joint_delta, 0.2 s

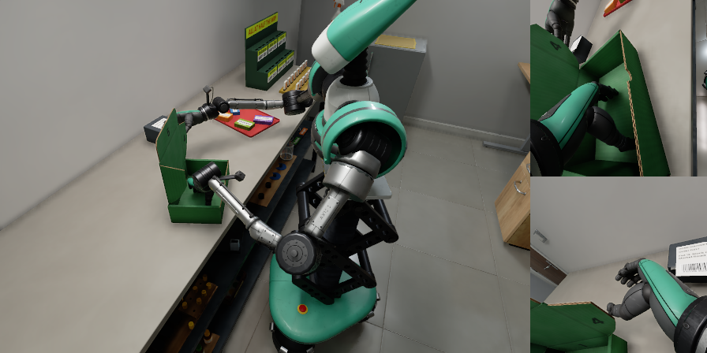R joints 32 42 -30 99 55 -27 70, 618 -124 994, 31 88 -36, 95 -33 2, 49, tips 15 15 124, 21 79 125, 4 79 125, -12 79 122, -27 82 110. L joints 38 40 -42 107 64 -66 -31, 471 87 865, 11 3 -99, -32 95 -1, 96, tips 15 8 123, 21 -106 124, 3 -108 125, -13 -107 122, -28 -104 102. Torso joints 274. Base. Camera 261 836 1594, 1 -77 -63, -100 -3 3

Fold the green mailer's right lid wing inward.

R442523527566460498542501t500500500i500500500m500500500r500500500l500500500 L499496492487494498499499t503500500i500500500m499497500l500501501 B500500500
